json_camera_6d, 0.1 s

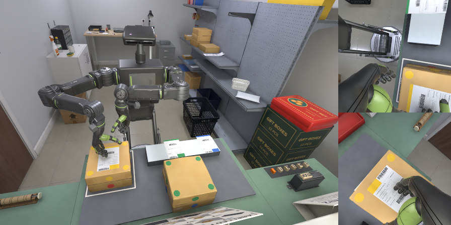R -281 178 825, 61 60 52, -75 65 12, 80, tips 15 -1 124, 21 95 125, 4 95 125, -12 95 121, -27 96 107. L -272 100 903, -43 90 -4, -29 -19 -94, 80, tips 15 0 124, 21 -94 126, 4 -94 125, -13 -95 122, -28 -96 106. Base. Camera 1612, 6 -82 -57
{"right": {"position": [-0.281, 0.178, 0.825], "rotation": [0.267, 0.460, -0.847, -0.746, 0.655, 0.121], "gripper": 0.080, "thumb": [0.015, -0.001, 0.124], "index": [0.021, 0.095, 0.125], "middle": [0.004, 0.095, 0.125], "ring": [-0.012, 0.095, 0.121], "little": [-0.027, 0.096, 0.107]}, "left": {"position": [-0.272, 0.100, 0.903], "rotation": [0.852, 0.392, -0.346, -0.295, -0.186, -0.937], "gripper": 0.080, "thumb": [0.015, 0.000, 0.124], "index": [0.021, -0.094, 0.126], "middle": [0.004, -0.094, 0.125], "ring": [-0.013, -0.095, 0.122], "little": [-0.028, -0.096, 0.106]}, "base": [0.000, 0.000, 0.000]}

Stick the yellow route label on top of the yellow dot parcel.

{"right": {"position": [-0.284, 0.186, 0.838], "rotation": [0.268, 0.463, -0.845, -0.746, 0.655, 0.122], "gripper": 0.080, "thumb": [0.015, -0.001, 0.125], "index": [0.021, 0.095, 0.125], "middle": [0.004, 0.094, 0.125], "ring": [-0.012, 0.095, 0.121], "little": [-0.027, 0.096, 0.107]}, "left": {"position": [-0.260, 0.092, 0.903], "rotation": [0.813, 0.388, -0.433, -0.388, -0.193, -0.901], "gripper": 0.080, "thumb": [0.015, 0.000, 0.125], "index": [0.021, -0.095, 0.126], "middle": [0.004, -0.094, 0.126], "ring": [-0.013, -0.094, 0.122], "little": [-0.028, -0.095, 0.108]}, "base": [0.000, 0.000, 0.000]}
